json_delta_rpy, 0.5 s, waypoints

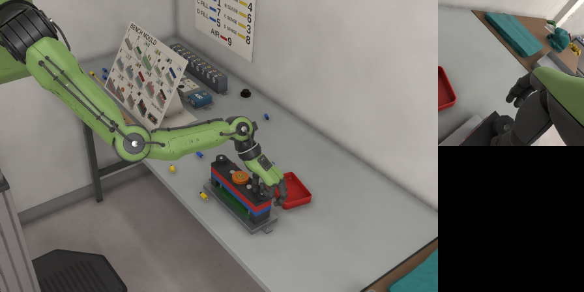R 524 -542 120, -1 1 -100, 32 -95 -1, 58, tips 19 7 125, 24 80 126, 6 80 125, -10 40 66. Base. Camera -232 -1293 1085, 49 63 -60, 80 -60 2

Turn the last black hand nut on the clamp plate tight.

{"arm": {"position": {"x": -1.1, "y": 0.7, "z": -0.3}, "rotation": {"roll": -0.8, "pitch": 0.7, "yaw": 2.9}, "grip": 0.31, "thumb": {"thumb_x": -2.8, "thumb_y": 26.4, "thumb_z": -3.1}, "index": {"index_x": -1.0, "index_y": -12.4, "index_z": -2.0}, "middle": {"middle_x": 0.0, "middle_y": -11.3, "middle_z": -2.0}, "ring": {"ring_x": 0.0, "ring_y": 0.0, "ring_z": -2.0}}}
